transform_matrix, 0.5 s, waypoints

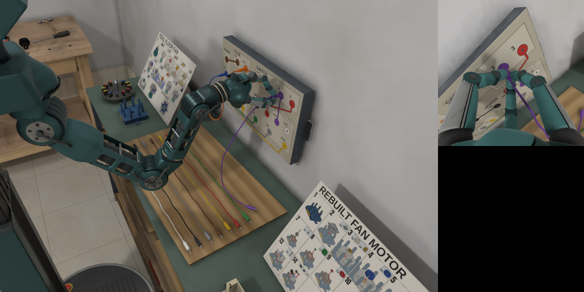R 694 -128 1219, 90 -22 -37, -42 -32 -85, 3, tips 0 -17 150, 6 3 153, -5 3 153. Base. Camera 120 -834 1766, 38 67 -63, 88 -48 2
matrix: -0.072 -0.424 0.903 0.694 -0.921 -0.320 -0.224 -0.128 0.384 -0.847 -0.367 1.219; gripper: 0.003; thumb: 0.000 -0.017 0.150; index: 0.006 0.003 0.153; middle: -0.005 0.003 0.153
base: 0.000 0.000 0.000

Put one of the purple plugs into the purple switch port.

matrix: -0.071 -0.428 0.901 0.693 -0.920 -0.320 -0.225 -0.128 0.384 -0.845 -0.371 1.219; gripper: 0.009; thumb: 0.000 -0.020 0.150; index: 0.008 0.005 0.153; middle: -0.008 0.004 0.153
